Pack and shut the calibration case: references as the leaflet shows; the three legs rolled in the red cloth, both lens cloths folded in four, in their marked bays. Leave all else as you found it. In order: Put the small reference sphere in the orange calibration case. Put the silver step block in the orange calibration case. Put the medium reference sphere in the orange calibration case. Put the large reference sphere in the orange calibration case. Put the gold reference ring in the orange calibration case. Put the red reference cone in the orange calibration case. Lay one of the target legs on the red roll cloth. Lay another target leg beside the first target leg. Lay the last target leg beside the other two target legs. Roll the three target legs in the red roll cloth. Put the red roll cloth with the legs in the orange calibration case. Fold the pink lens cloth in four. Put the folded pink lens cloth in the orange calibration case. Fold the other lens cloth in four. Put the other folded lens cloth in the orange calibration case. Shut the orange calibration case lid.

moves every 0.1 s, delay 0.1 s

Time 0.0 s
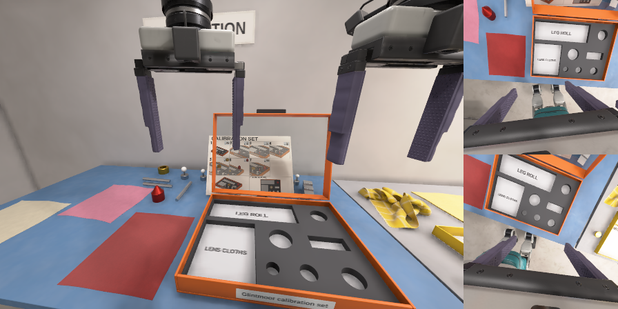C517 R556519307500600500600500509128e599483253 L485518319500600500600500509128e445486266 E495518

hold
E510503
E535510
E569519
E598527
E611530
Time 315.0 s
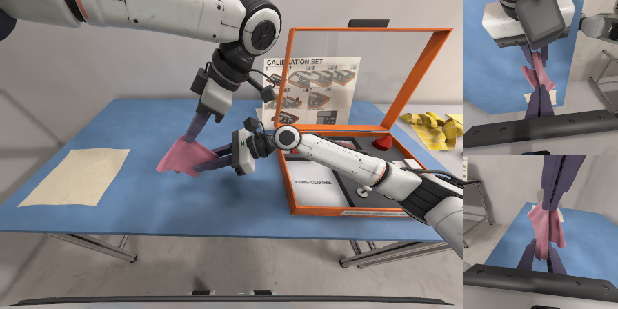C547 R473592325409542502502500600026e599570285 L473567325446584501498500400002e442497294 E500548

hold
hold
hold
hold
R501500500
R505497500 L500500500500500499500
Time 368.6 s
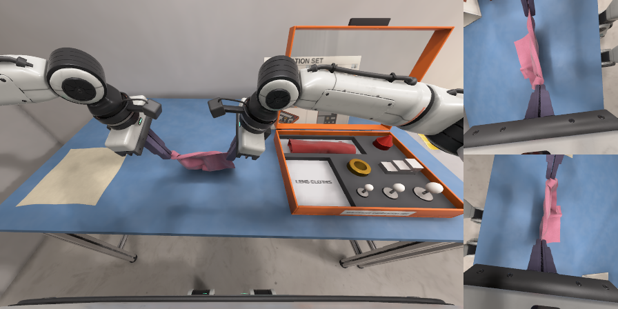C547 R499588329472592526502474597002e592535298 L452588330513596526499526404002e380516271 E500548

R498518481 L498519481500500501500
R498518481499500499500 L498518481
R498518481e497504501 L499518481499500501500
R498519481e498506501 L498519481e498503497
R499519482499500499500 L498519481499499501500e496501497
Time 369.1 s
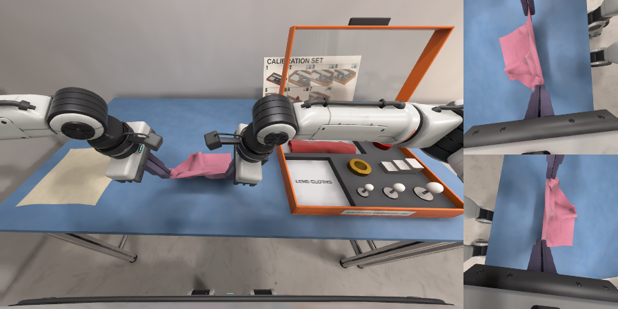C547 R498599317473593525502475597002e592538298 L451599318511596525498525403002e377520269 E500548

R499519481 L499518481
R498519481 L498520481499500501500
R498518481499500500500 L498518482
R499516482 L499516482499500500500
R499514484499500499500 L499514483498500500500
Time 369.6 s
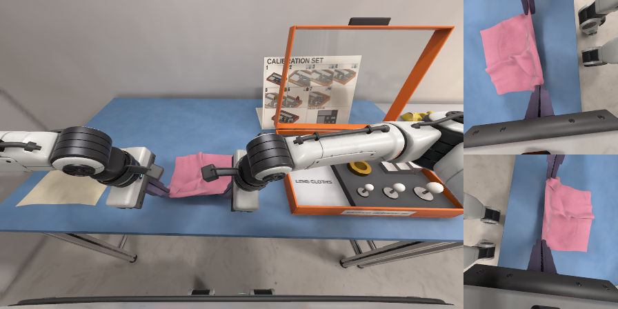C547 R497610307474594524502476597002e590545299 L450610308509597524499524403002e376524267 E500548

R499511487499500499500 L499511486
R500508490499500500500 L499508491
R500504495 L500504495
hold
hold
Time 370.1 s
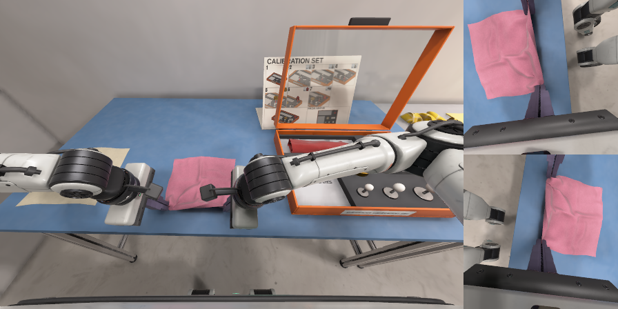C547 R497615300474594523502477597002e588548299 L450615302509597522499523403002e375527266 E500548

hold
hold
R500499501
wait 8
R500500499500500500512 L500500499500500500512
R500500498499500500524 L500500499500500500524
R500500496498500498500 L499500497498500501500
R500500495496501496528 L499500494496500502528
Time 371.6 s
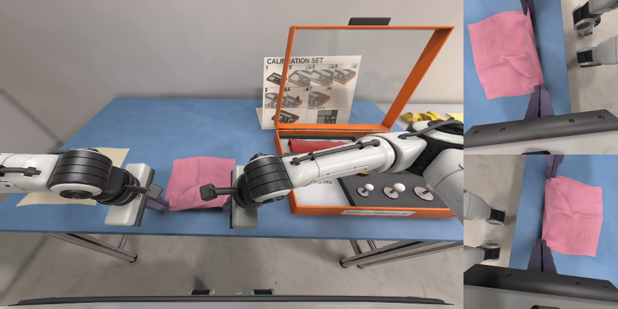C547 R497615300474594522502478597002e588548299 L450615301509597522499522403002e375527266 E500548

R500500495496501496500 L500500494496499503500
R500501494496501496500 L500501495496499502500
R500501495495501495500 L500501496495500501500
R500501496495500495500 L499501496495500501500
R501501494495500496500 L499502494495500501500
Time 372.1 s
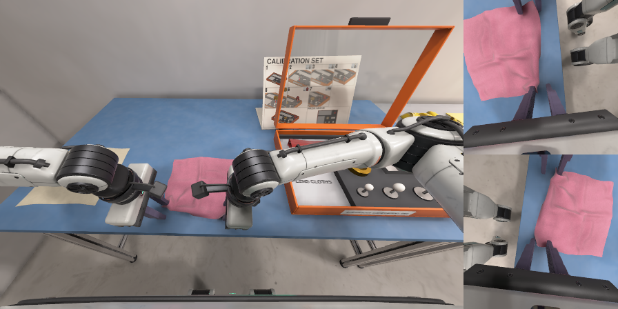C547 R497615297482597515502485599030e583547301 L449615298506599514499514401030e377525270 E500548

R502501490495500496500 L498502490495500502500
R503501488495501495500 L497501487495500502500
R502501487494501495500 L497501487494500502500
R503501487494500496500 L496501487494500503500e505495505
R503500487495500496500 L496500487495500503500
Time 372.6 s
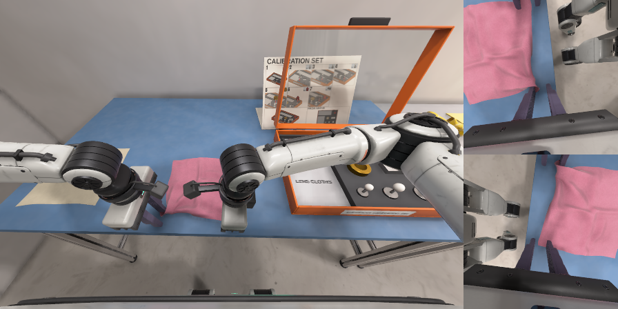C547 R498616292491599505502495600030e578547302 L448616293503600504499505400030e378525271 E500548

R503498488497500496500 L497498488
R502495490 L498495490
R501489494500500499500 L499489495
R501483499 L500482499
R500478504 L500478504
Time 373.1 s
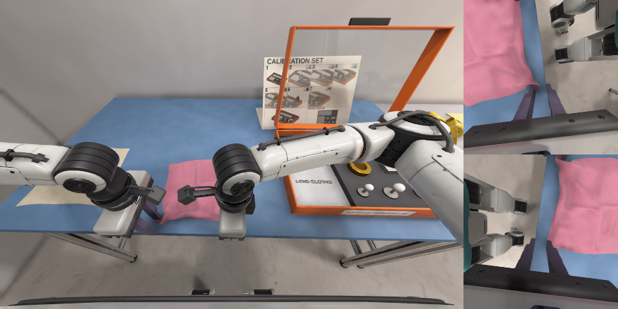C547 R499613286496600500502500600030e576546303 L447613287500600500499500400030e377523270 E500548

R500478508 L500478508
R500486506e502487501 L500486506
Re499495500
hold
hold
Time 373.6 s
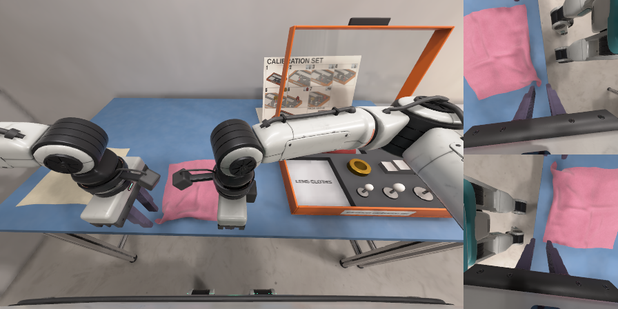C547 R500605289496600500502500600030e576541303 L447605290500600500499500400030e377520268 E500548

hold
hold
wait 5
R502499501500501500500 L502499505500503500503
R504499501500503500500 L503499511500506500510
R506499500500505499500 L505499517500509500500
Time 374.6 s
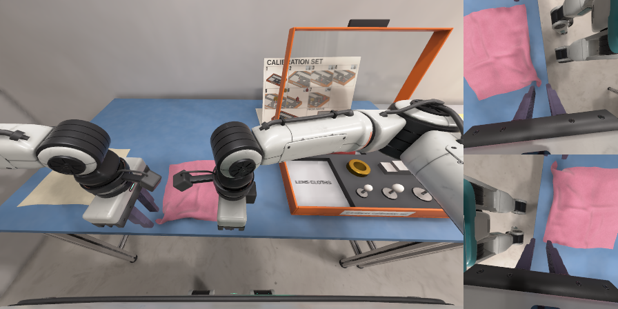C547 R500606289496600500502500600030e576541303 L447606290500600500497500400030e377520269 E500548

R508498500500506499500 L507498521500512500517
R510497500500507499500 L509497524500515500500
R511497500500508499500 L510497526500516500508
R510498500499508499500 L509498528500516500500
R509498500499508499503 L509498527500517500509e514497513
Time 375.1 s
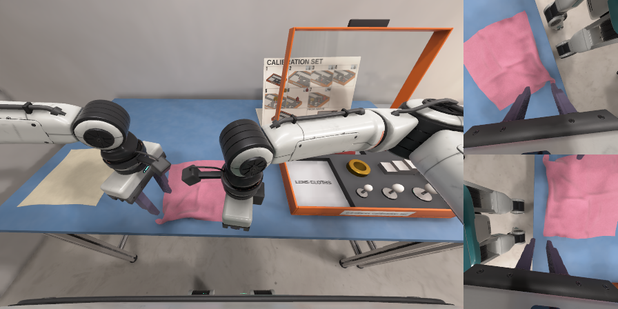C547 R504604289498600501514500599030e579541302 L451605302500600500473500404055e383519276 E500548

R508498500500508499500e506496499 L510498525501517500500e514497512
R507498501500508499500 L510498524501517499509e514499512
R506498501500508499500 L510500523500517499500
R505499501500508499503 L510502521500517500509
R504499502500508500500 L510501521501517500500
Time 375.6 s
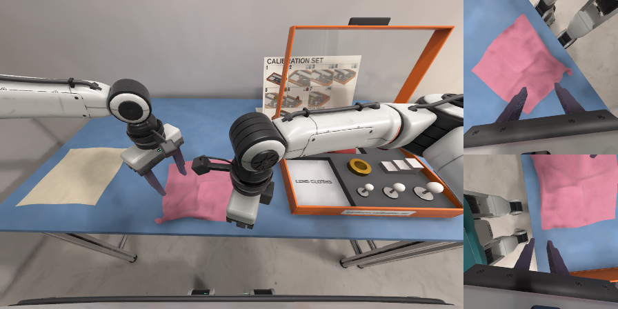C547 R509602289500600500530500596033e583538302 L457603316500600499443499418073e391517284 E500548

R503499502500508500500 L510501520501517500510
R502499502500508500500 L509502519501517500500
R501499502500509500500 L509502519501517500509
R501499502500509500500 L509501519500517500500
R502499502500508500500 L510501519500517500509e514501509
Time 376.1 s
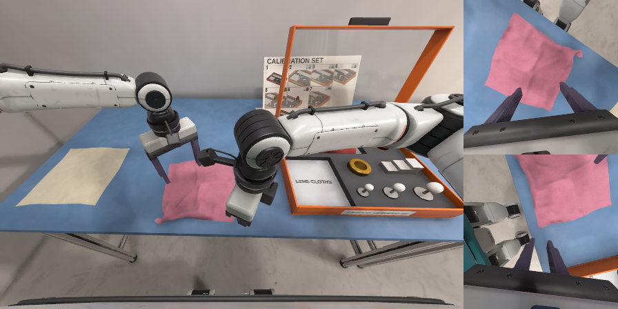C547 R510602290500600500545500590033e584538301 L462604327500600500419499441101e399520290 E500548

R502500502500508500500 L510502519501517499500e515501509
R501500502500508500500 L510503519501517499509
R501500502499508500500 L509504518500517500500
R502499502499508500500 L509506518500518500507
R502499502500508500500 L510511518501517500500
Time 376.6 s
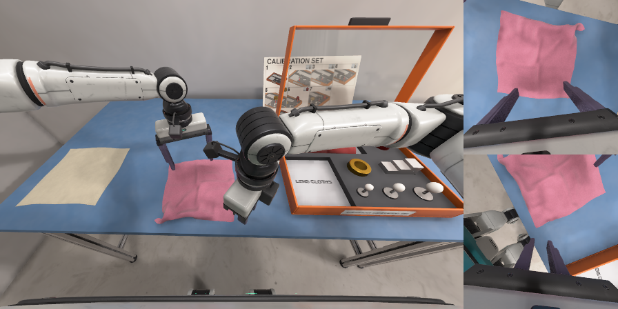C547 R511602291500600500558500581033e586538301 L467605337500600499404500470119e407522296 E500548

R501499502500508500500 L509516517501515500500
R501499502500507500500 L506519513501512500500
R501500501500507500500 L503520508501507500500
R501500501500505500500 L501518504501503500500
R501500501500503500500 L501513501
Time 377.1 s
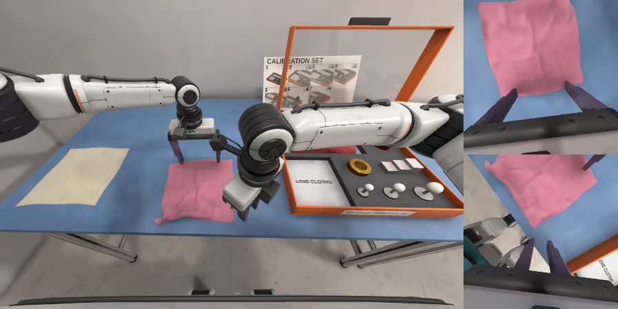C547 R512601292500600500570500572033e586538300 L471614345500600500400500495126e415529299 E500548

R500500500500502500500 L500507502
R500500500 L500502504500501499500e504499502
R500500500 L500501507
L501501510500501500500
L501501510
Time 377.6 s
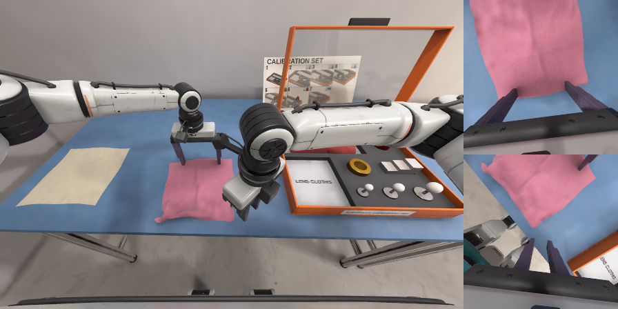C547 R512601292500600500572500570033e587538300 L471617347500600500400500497126e416530300 E500548

L501501511500501500500
L501501512500502500500
L501501512
L501501511500501500500
L501501510
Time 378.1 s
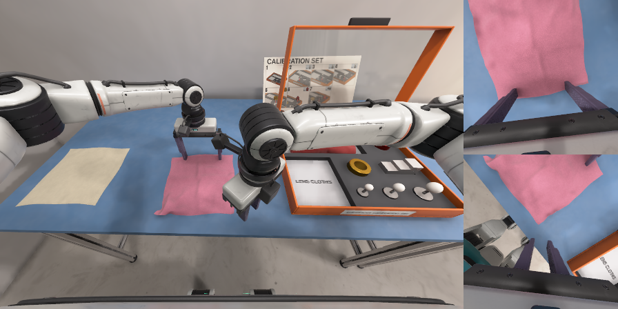C547 R512601292500600500572500570033e587538300 L472617353500600499400500500126e421532302 E500548

L500501508501501500500
L500500506501501500500
L500497504
L500493502500500500490
L501489500500500500486
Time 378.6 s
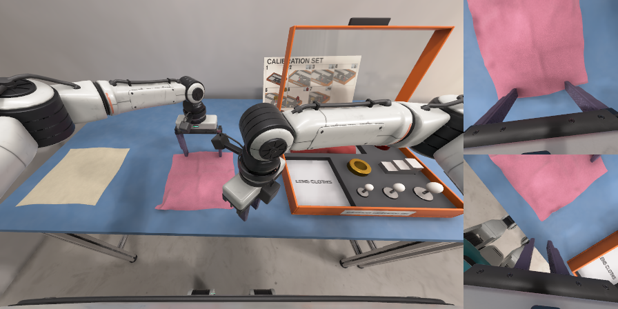C547 R512601292500600500572500570033e587538300 L472617357500600500400500501126e423533302 E500548

L501488500500500500460
L501489499500500500460
L500491499500500500460
L500494498500500500460
L501496498500500500460
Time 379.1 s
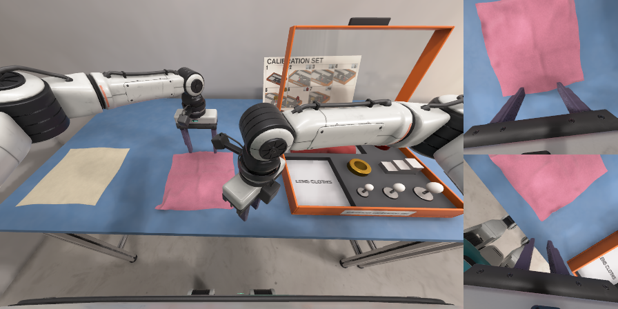C547 R512601292500600500572500570033e587538300 L472611357500600500400500501086e423530302 E500548

L501498499500500500460
L500499499500500500460
hold
hold
hold
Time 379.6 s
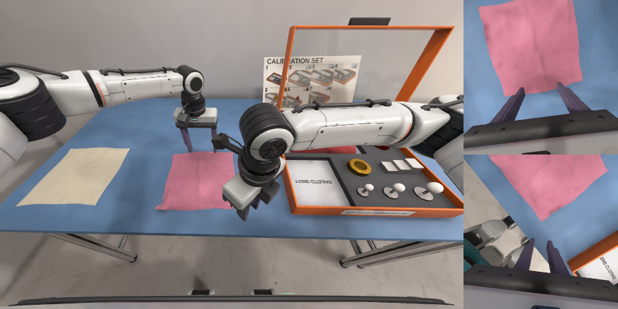C547 R512601292500600500572500570033e587538300 L473610356500600500400500501086e422530302 E500548

L500500500500500500467
hold
hold
hold
hold
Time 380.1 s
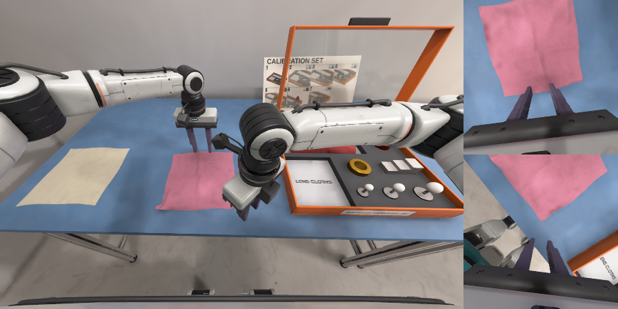C547 R512601292500600500572500570033e587538300 L473610356500600500400500501038e422530302 E500548

hold
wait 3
R496500501500503500500 L500501500
R492501503500506500500
R487501504500509500500 L500502500
R483502505500512500500 L500502500500500500503
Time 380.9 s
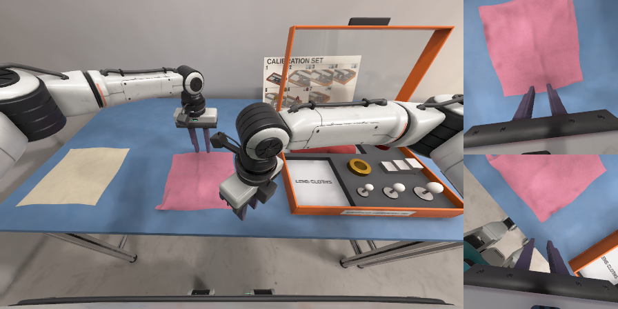C547 R510601293500600500575500566033e585538301 L473610356500600500400500501032e422530302 E500548

R480502506500514500500 L500503500
R478502507500515500503 L499503500500500500504e502498501
R477502508500516500500 L499503499
R477502507501516500500 L500502499
R477503507501516501500 L500503500
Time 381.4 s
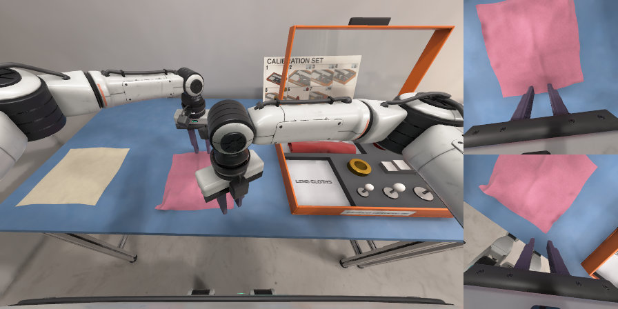C547 R499602296500600499590500544033e573539304 L472612356500600500400500501036e422529302 E500548

R477503508500515501500 L500503500
R476504508500515500500 L500503500
R475505508500514500500 L500503500
R474506509501512501500 L500503500
R475507509501510501500e477499499 L500503500
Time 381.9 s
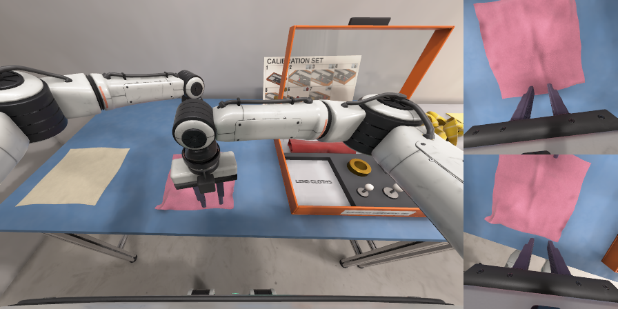C547 R486604301501600499599499516036e560540305 L472613356500600500400500501036e422530302 E500548

R476509509500509501500 L500503500
R477510509500508501500 L500503500
R482514506500506500500 L500503500
R489517503501503500500 L500502500
R494516501501501501500 L500502500
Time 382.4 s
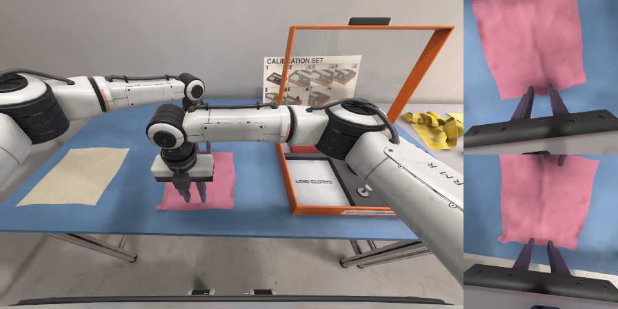C547 R473610305501600499600499499036e548542303 L472615356500600500400500501036e423531302 E500548

R498512500
R499508500 L500503500
R500506500 L500505500
R500505500 L500505500
R500504500 L500503500
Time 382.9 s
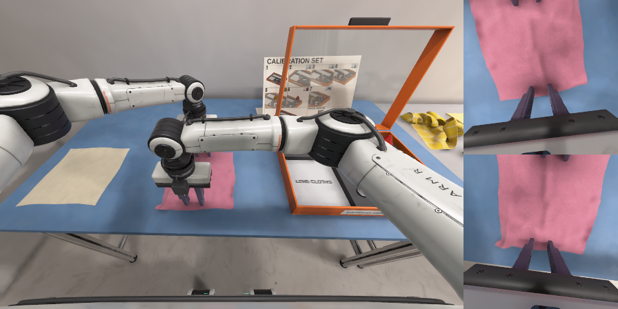C547 R472616305500600500600500498036e547545303 L472616356500600500400500501036e423532302 E500548

L500502500
hold
hold
R500500501500500500494 L500501500500500500494
hold
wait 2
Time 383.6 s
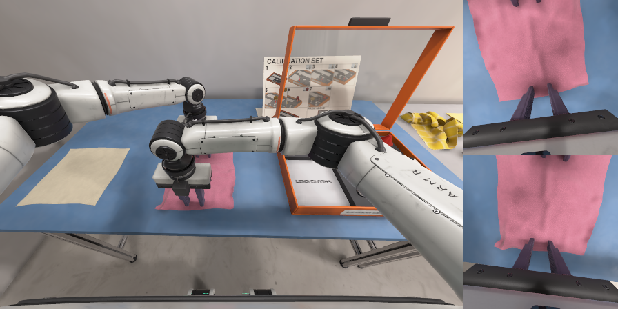C547 R472617305500600500600500499032e547546303 L472617356500600500400500501036e423533302 E500548

hold
hold
R500501500500500500494 L500501500499500500494
hold
L500501500500500500500
hold
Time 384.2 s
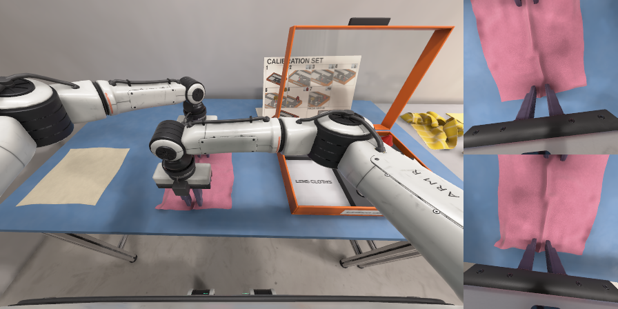C547 R472617306500600500600500499024e547546303 L472617356500600500400500501024e423533302 E500548

R500500500500500500495 L500501500500500500495
hold
R500501500
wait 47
R500501500500500500494 L500501500500500500494
hold
hold
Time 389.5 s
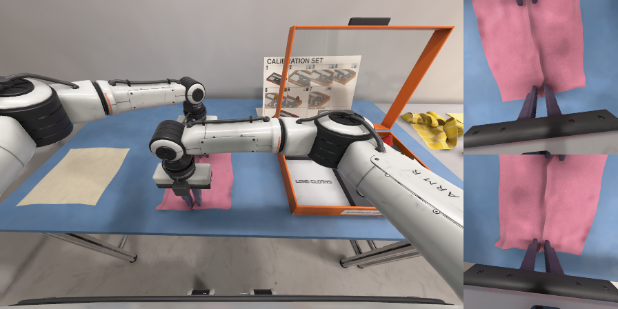C547 R472617305500600500600500499019e547546303 L473617356500600500400500501019e423533302 E500548

hold
hold
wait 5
R500500500
R500498500 L500499500
R500497500500500500494 L500498500500500500494
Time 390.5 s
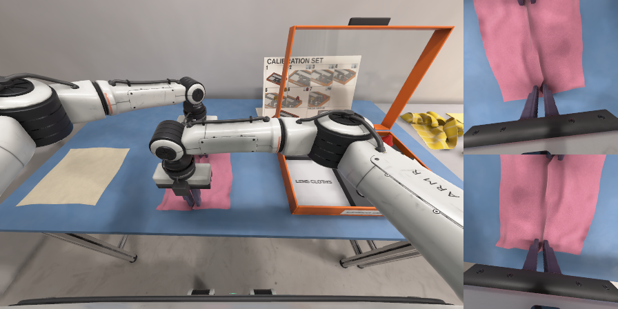C547 R472617305500600500600500499013e547546303 L473617356500600500400500501013e423533302 E500548

R500498500500500500494 L500498500500500500494
R500499500500500500487 L500499500500500500494
hold
L500500500500500500495
hold
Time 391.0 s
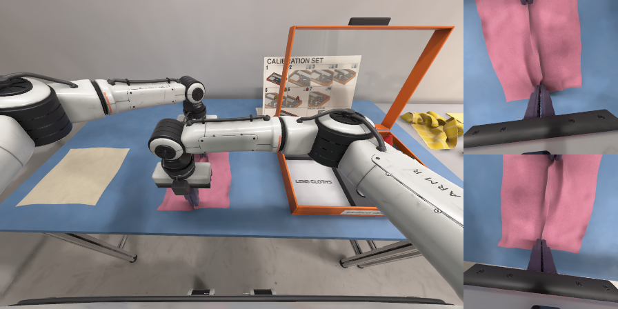C547 R472616305500600500600500499002e547546303 L473617356500600500400500501002e423532302 E500548

hold
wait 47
R500496500 L500495500
R500491500 L500490500
R500485499 L500485500
R500481499 L500482499
